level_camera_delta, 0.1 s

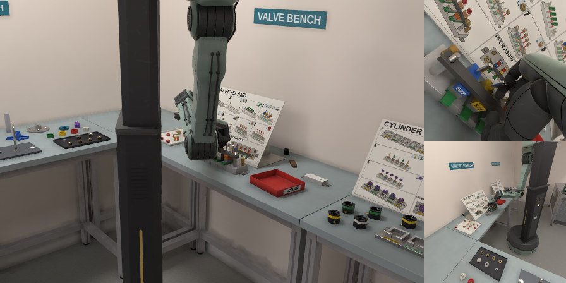R 44 598 1720, 25 94 -22, 75 -5 66, 14, tips 22 33 128, 23 79 130, 8 52 87, -13 50 76. Base. Camera 666, 1 31 95, 100 -3 0

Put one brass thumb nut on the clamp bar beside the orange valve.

R501481498500500500507t500496501i499504500m500501502r500499504 B500500500
